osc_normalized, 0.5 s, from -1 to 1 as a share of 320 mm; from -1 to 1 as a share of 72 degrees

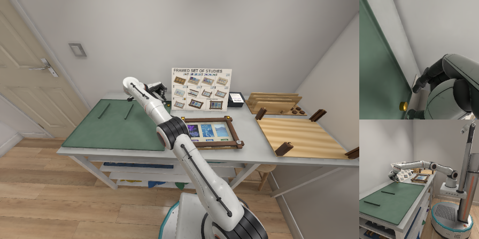R 748 394 60, 12 -63 -77, 99 9 8, 20, tips 21 39 177, 32 98 180, 1 61 104, -16 57 94, -31 56 84. Base. Camera 22 170 608, 70 10 -71, 15 -99 0

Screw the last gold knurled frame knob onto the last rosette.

[0.002, -0.074, -0.080, 0.024, -0.089, -0.049, 0.72, 0.000, 0.000, 0.000, 0.000, 0.000, 0.000, 0.000, 0.000, 0.000, 0.000, 0.000, 0.000, 0.000, 0.000, 0.000, 0.000, 0.000, 0.000]
